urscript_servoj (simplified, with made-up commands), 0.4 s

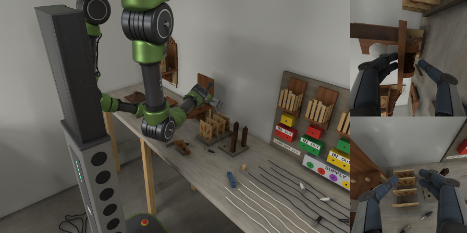R joints -24 -3 98 31 -38 79, 593 -9 1050, 81 -2 -59, -2 -100 0, 42, tips 0 -30 145, 12 29 147, -12 29 146. L joints -6 -19 83 -8 -23 11, 491 198 914, 99 -1 -14, -14 0 -99, 40, tips 0 29 146, 12 -28 147, -12 -28 147. Torso joints 824. Base. Camera -337 -934 1711, 50 71 -50, 81 -59 -3
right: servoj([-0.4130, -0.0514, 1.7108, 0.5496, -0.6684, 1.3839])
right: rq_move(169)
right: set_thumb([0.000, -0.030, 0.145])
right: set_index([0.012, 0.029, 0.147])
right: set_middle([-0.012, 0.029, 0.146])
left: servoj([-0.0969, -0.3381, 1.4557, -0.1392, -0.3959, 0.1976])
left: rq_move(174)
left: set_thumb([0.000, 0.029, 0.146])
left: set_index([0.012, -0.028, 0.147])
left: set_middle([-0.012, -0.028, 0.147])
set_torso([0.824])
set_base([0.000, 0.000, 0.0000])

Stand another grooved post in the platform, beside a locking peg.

right: servoj([-0.1417, 0.0713, 1.3611, 0.9939, -0.7044, 0.8076])
right: rq_move(170)
right: set_thumb([0.000, -0.031, 0.145])
right: set_index([0.012, 0.030, 0.146])
left: servoj([-0.0959, -0.3340, 1.4412, -0.1347, -0.4072, 0.1919])
left: rq_move(205)
left: set_index([0.012, -0.013, 0.143])
left: set_middle([-0.012, -0.011, 0.142])
